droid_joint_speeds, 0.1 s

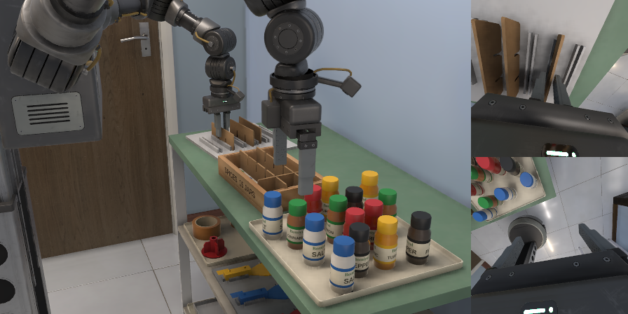R joints -30 132 21 122 -57 22 147, 419 -427 1052, 0 0 -100, 0 -100 0, 110. L joints 95 53 -124 98 -60 -1 -122, 483 433 830, 0 0 -100, -97 -26 0, 16. Torso joints 742. Base. Camera 167 -1150 1375, 21 91 -36, 97 -23 -2

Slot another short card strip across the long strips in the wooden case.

[0.00, 0.00, 0.00, 0.00, 0.00, 0.00, 0.00, 0.00, 0.01, -0.01, 0.00, 0.00, -0.01, 0.01, 0.00, 1.00, 0.000, 0.000, 0.000, 0.00]
